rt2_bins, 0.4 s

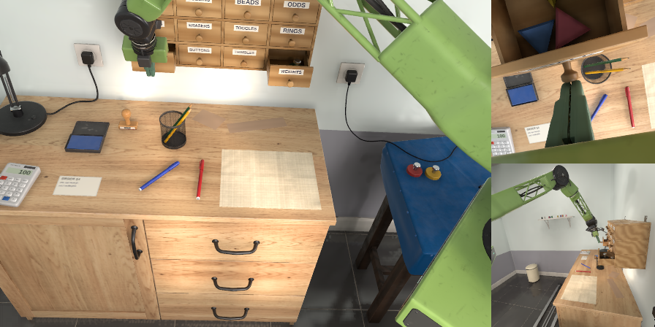R 1055 6 1040, 22 -25 -94, -75 -67 0, 0. Camera 197 641 1764, 42 -55 -72, -75 -66 6

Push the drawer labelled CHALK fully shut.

0 150 103 128 118 119 128 255
